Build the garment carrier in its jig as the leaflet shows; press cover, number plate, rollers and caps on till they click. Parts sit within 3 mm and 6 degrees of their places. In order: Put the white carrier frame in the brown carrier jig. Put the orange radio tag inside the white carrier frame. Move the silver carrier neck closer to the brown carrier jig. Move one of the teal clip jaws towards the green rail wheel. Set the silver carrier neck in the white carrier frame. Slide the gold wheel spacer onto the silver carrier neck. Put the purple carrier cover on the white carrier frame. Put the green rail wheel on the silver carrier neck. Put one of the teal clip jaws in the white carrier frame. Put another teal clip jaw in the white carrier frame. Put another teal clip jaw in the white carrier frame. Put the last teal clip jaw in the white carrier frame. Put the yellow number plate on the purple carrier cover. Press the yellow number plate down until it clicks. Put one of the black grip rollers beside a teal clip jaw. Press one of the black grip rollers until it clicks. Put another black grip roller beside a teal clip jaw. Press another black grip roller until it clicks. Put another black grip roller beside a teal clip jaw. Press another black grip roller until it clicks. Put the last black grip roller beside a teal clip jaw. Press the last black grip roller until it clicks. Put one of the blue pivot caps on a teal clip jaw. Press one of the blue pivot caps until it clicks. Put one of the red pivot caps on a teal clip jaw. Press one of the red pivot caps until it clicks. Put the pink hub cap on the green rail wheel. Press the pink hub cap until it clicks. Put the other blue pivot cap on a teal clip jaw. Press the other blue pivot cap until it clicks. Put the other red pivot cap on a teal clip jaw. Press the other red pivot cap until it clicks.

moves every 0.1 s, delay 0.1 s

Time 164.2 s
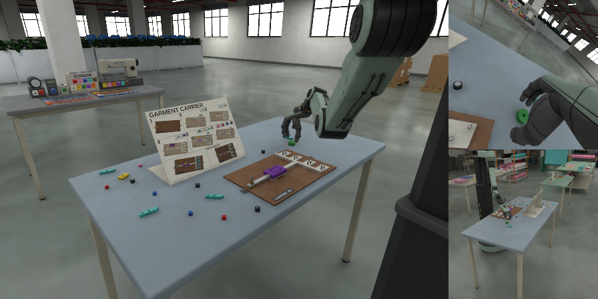C524 R586623571500600499462501592064t519515648i531598650m508597650r487548580e589569461

R505511512501502500500
hold
R499501500
hold
Rt500501501i500499501m500499500
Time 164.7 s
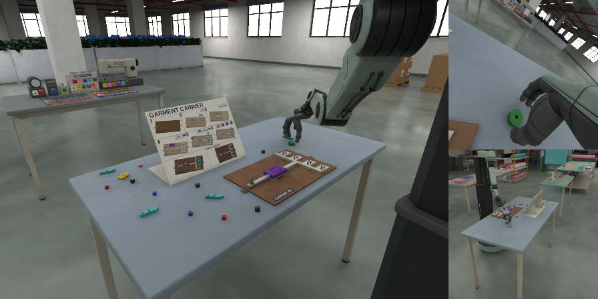C524 R589627577500600500464500593064t519515648i531598650m508597650r487548580e590562466

R500507500t500505501i500496501m500495500
R500514500i500495500
R500514500t500505500i500495500m500495500
R500510500i500498499m500498499
R500506499t501512498i500493499m500494498r500500498
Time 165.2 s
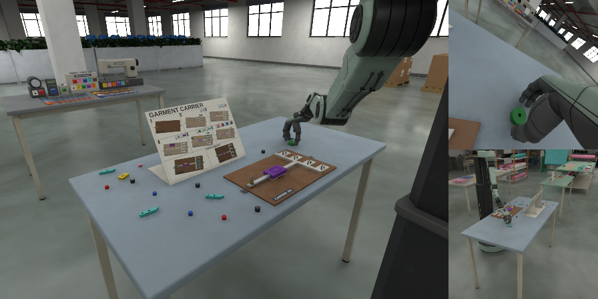C524 R589631577500600500464500593054t519519649i531593650m508592650r487548580e590561467

Rt500501500i500499500m501500500r500500501
Rm500501501r500500501
Rr500500501
Rt500501500i500499500m500499500
Rt500505500i500495500m500495500
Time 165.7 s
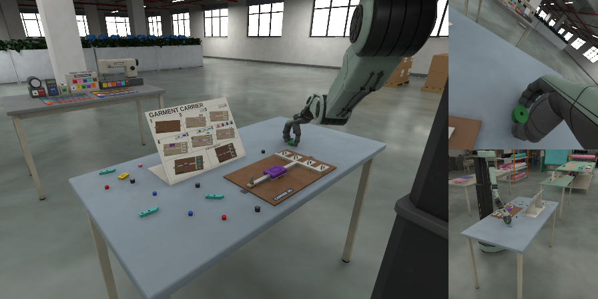C524 R589633577500600500464500593050t519522649i531591650m508591650r487548580e590561467

Rt500506500
Rt500505500i500495500m500495500
Rt500505500i500494500m500495500
Rt500504500m500495500
Rt500504500i500494500m500495500
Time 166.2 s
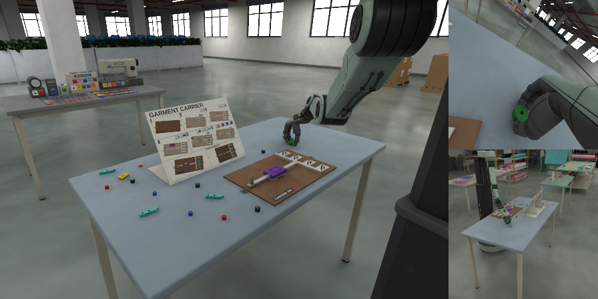C524 R589633577500600500464500593035t519529649i531583650m508584650r487548580e590561467

Rt500502500i500498500m500499500
Rt501508498i500497499m500497499r500500498
Rt501514496i499495498m500495497r500500496
R500499500t501517496i499493498m500493497
R498490498t501515496i499492498r500500496
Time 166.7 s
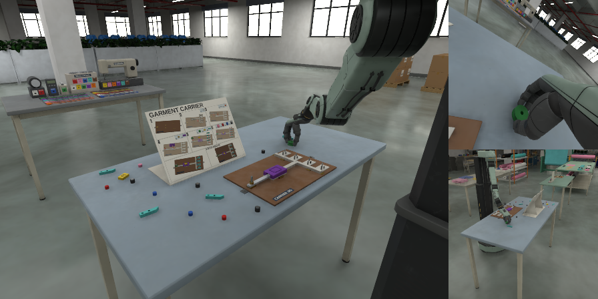C524 R589633577500600500464500593032t520531648i531582650m508582650r487549577e590561467

R496479495500499499500i499491498m500492498r500500497
R491478486500497499500t502515497r500500497
R486483476500496500500i499492498r500501497
R484488471499495500500
R482490468499494500500r500501497
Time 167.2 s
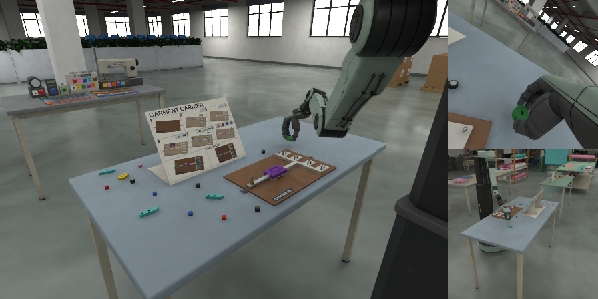C524 R584624569501600501460499591031t519531649i531581650m509582650r487549572e588570460

R477493462499493501500
R473496455499492501500r500501497
R471496451499491500500
R469495448499490500500
R468495448499490500500r500501499
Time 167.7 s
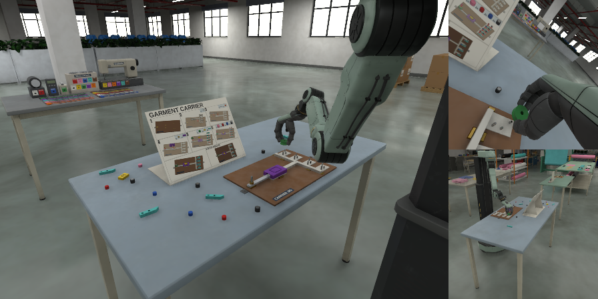C524 R571620546501600501447499585031t519531649i531581650m509582650r487551568e583585442

R469496448498490501500
R469497448498490501500
R469497447499490500500
R468497447499490500500
R468498447499490501500
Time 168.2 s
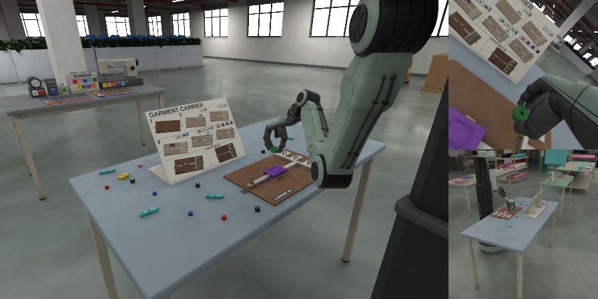C524 R554617517501600502432499574031t519531649i531581650m509582650r487551568e577595421

R469499447498490501500
R469499448498490500500
R468499448499490500500
R468500447499490501500
R469500447499490501500
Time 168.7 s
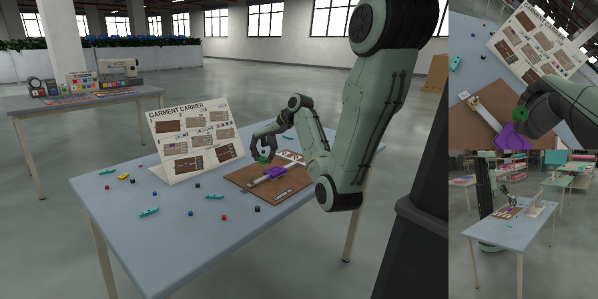C524 R536616488501600501420500560031t519531649i531581650m509582650r487551568e575600401

R471501450499490500500
R477504462499492500500
R485505475499495501500
R492503488
hold
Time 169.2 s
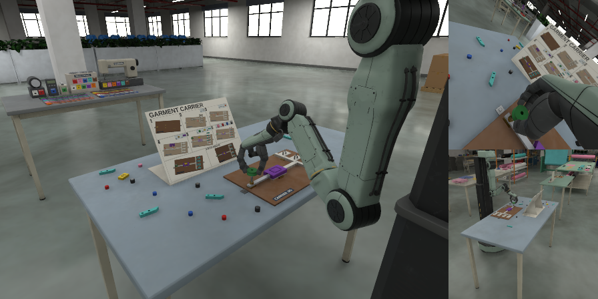C524 R524618467501600501413500549031t519531649i531581650m509582650r487551568e577601385

hold
hold
R500502500
R501504500
R502505499
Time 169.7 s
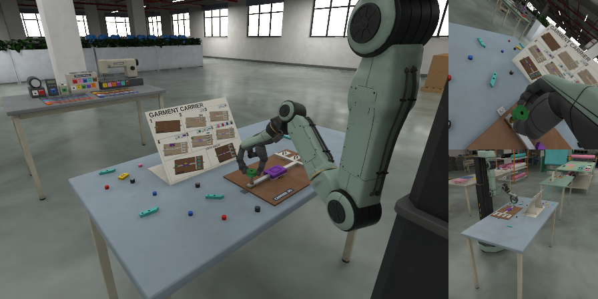C524 R524618467500600501413500548031t519531649i531581650m509582650r487551568e577601385

R501505500
R500506500
R500506500t503516496
R500506500
R500505500
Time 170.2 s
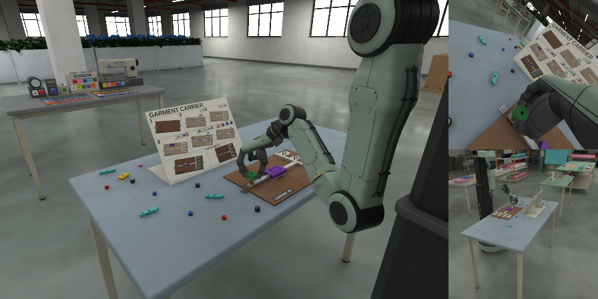C524 R524621467500600500413500548031t520531649i531581650m509582650r487551568e578601383

R500505500
R500505500
R500505500
R500506500
R500506500
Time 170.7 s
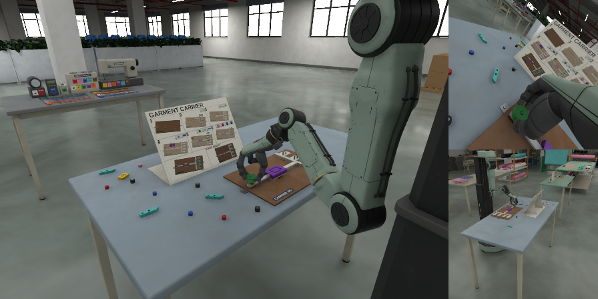C524 R524624467500600501412500548031t520531649i531581650m509582650r487551568e578601382

R500504500
R500503500
hold
R500501499
hold
Rt502515497m499493498
Rt501507499i499496499m500497499
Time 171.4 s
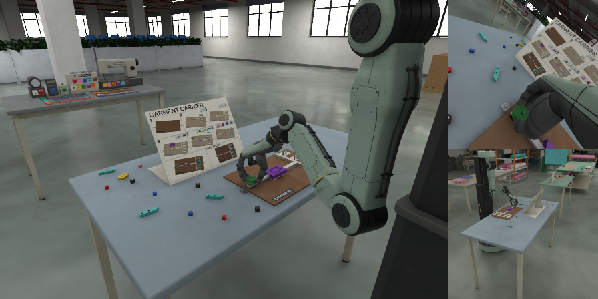C524 R524626467500600501413500548031t520531649i531581650m509582650r487551568e579601381

R500500500t500499500i500501500m501500500
Rm500501500
Ri500501500m500501500
Rt500500499i500501500m500501500
Rt500499500i500502500m500502500
Rt500495500i500506500m500506500r500499501
Rt500492500i500508500m500508500r500498506
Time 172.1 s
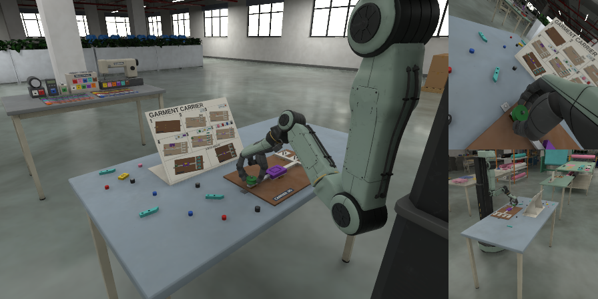C524 R524626467500600501413500548036t520528648i531583650m509584650r487551568e579601381

R500493500r500497508
R500481500t500496500r500498508
R500476500r500499506
R500479500499500500500r500500504
R500486500
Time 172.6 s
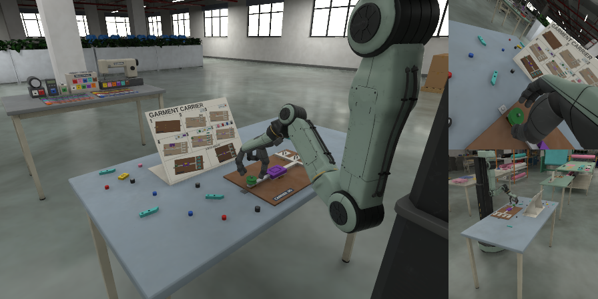C524 R524619467500600501413500548052t520521649i531591650m509592650r487548577e578601384

hold
hold
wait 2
Ri499500500
Rt499496501i498506501m499493497
Rt499486502i495517502m498478484
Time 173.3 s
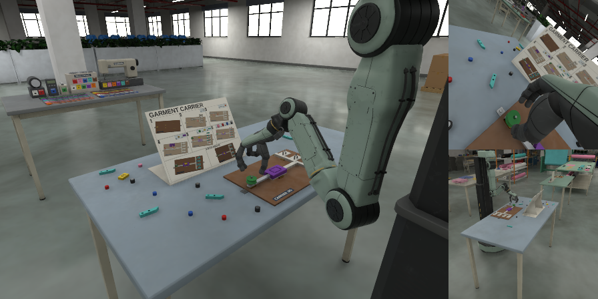C524 R524616467500600500413500549052t520520649i531591650m509592650r487548579e577601386

Rt500474500i492527500m498465462
Rt500472498i491525498m500469452
Ri493517496m501484463
Rt500490498m501497478
Ri499503499m501499490
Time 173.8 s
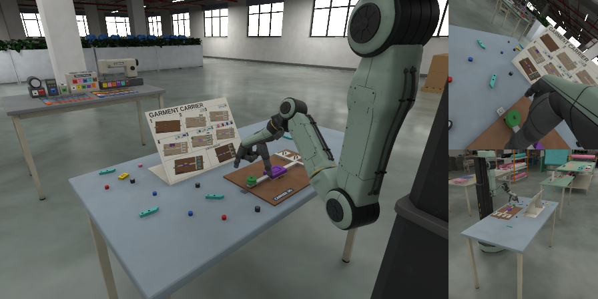C524 R524616467500600500413500549080t519489648i520623649m507553598r487548579e577601386

Rm500500494
Ri500497501
R493501497500501500500t500503501i500490502m500500499
R481502493500503500500t500507501i500489501
R470503487501505501500t500510501i500489500
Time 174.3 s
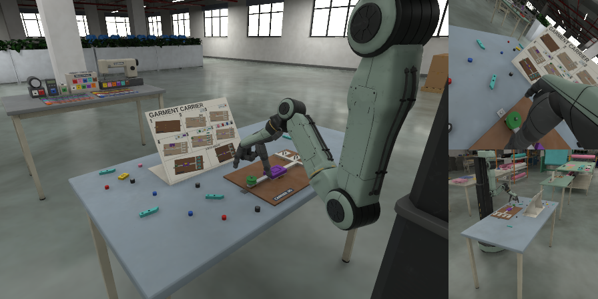C524 R522616466500600500413500550078t519488648i520618650m508553590r487548579e577601386

R463504483501506501500t500511500i500490500
R459505482501507501500t500510500i500490500
R458505482500507502500t500511500i500489496
R458505481500507502500t500510500i500489491
R457505481501507502500t500510495i501490485
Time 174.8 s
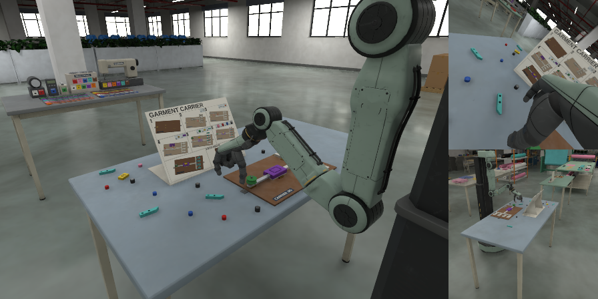C524 R501619457499600501420499560052t519505649i520600648m508553590r487548579e579601384

R455505480501507502500t501511488i502491484
R453504480501508502500t501510484i502491490
R450504479501508501500t502507486i502491496
R448504477500508501500t501507490i501490499
R447504477500508502500t501508495i501495499
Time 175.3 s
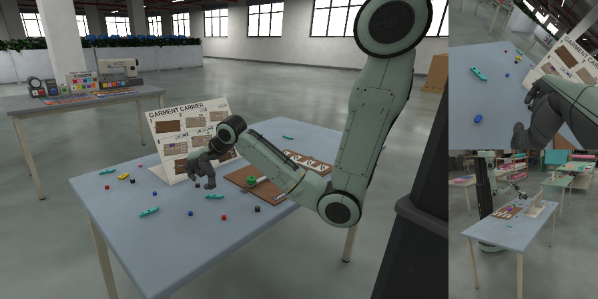C524 R474621446498600503430497572028t522521632i522585631m508553590r487548579e572601390

R447503477501509502500t501510498i501495500
R447502477501509502500t500509499i500496500
R448505477501508501500t500506500
R450511478501508501500t500501500
R457517481501507501500t500501500
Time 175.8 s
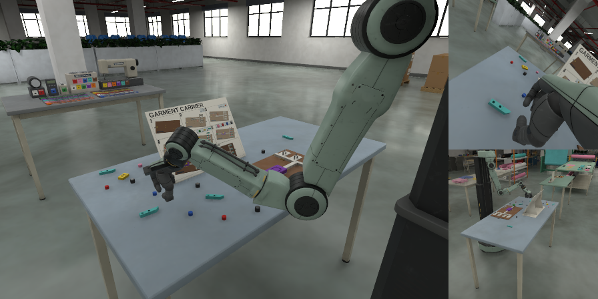C524 R445624433497600505444494582012t522533628i523577630m508553590r487548579e550597393

R474522489500504501500t500502500
R489521495t500500499i500499500
R498511499t501502499i501496499m500500498r500500499
R501503501500500501500t500501500i500501500m499500500r500500501
Rt500503500i500498499m500500499r500500499
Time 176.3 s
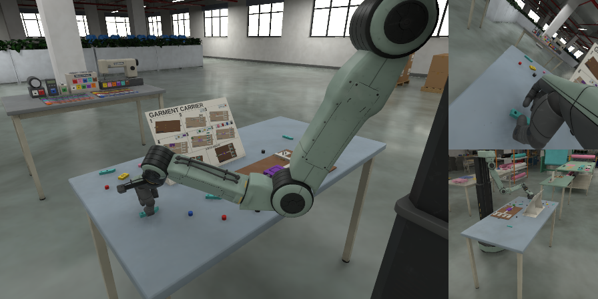C524 R435633428497600506448493585010t523534628i524575630m508552589r487548579e540594392

Rt500501501i500502501m500500501r500500501
R501502500
R501509500i500502501
R501513500500501500500
R501512500
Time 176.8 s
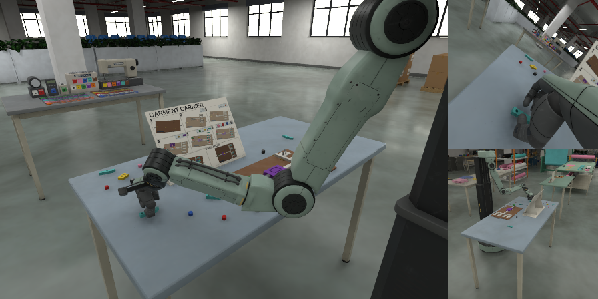C524 R435635428496600506449493586009t523536629i524577631m508552589r487548580e541594392

R500507500
R500503500
hold
hold
Rt500501500i500498500
Rt500504500i500495500
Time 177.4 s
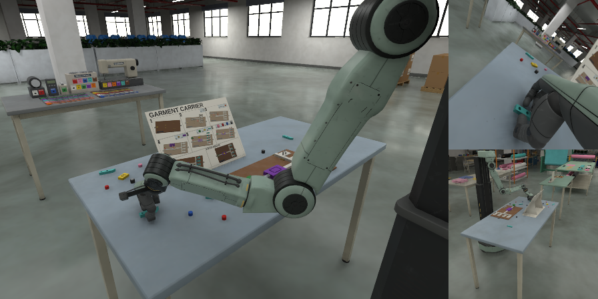C524 R435638429496600506449493586010t523536629i524577631m508552589r487548580e541595391

Ri500495500
Ri501494500
Rt500502500i501494500
Ri501494500
Rt500498499i500499499
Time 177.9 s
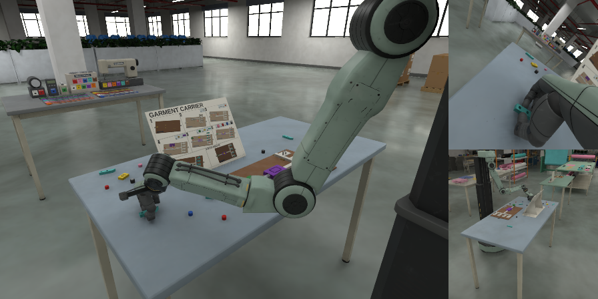C524 R435638428496600506449493586002t523540629i525570631m508552589r487548580e541595391

Rt500500498i500498498m500500498r500500498
Rt500504497i500497497m500500496r500500496
Ri501496498
R500499500t501506498i501495498m500500496r500500496
R502490502t501505499m500500496r500500497
